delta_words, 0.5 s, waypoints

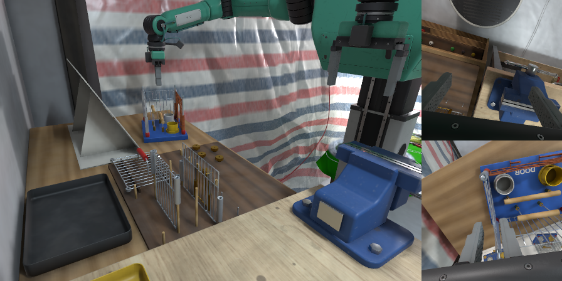R -205 207 1091, 0 100 0, 26 0 -96, 24. L 312 104 568, 0 100 0, 59 0 -81, 110. Base. Camera 387, 1 39 92, 100 -2 0

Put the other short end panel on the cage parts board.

R down 61 tipaway 0 L right 0 tipaway 0 B500500500
